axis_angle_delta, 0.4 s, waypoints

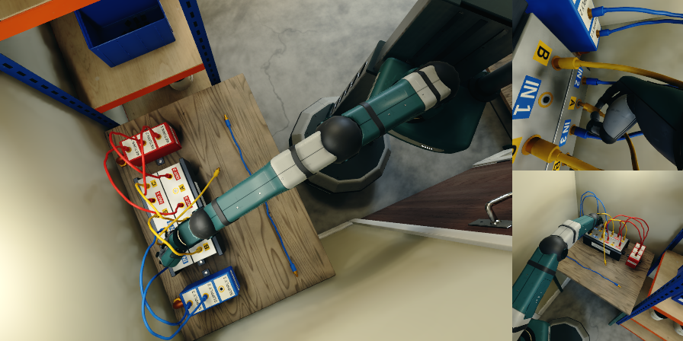R 734 -480 133, 8 -66 -74, 99 14 -2, 1, tips 19 34 107, 18 56 109, 7 45 62. Base. Camera 522 -269 1032, -11 -6 -99, -42 91 -1

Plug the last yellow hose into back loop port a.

position: -0.1 -0.5 -0.7; rotation: -0.02 -0.03 -1.00 0.5; gripper: 0.0; thumb: 0.3 2.7 -1.9; index: 0.7 -2.7 -2.2; middle: 0.0 0.0 0.1
base: 0.0 0.0 0.0
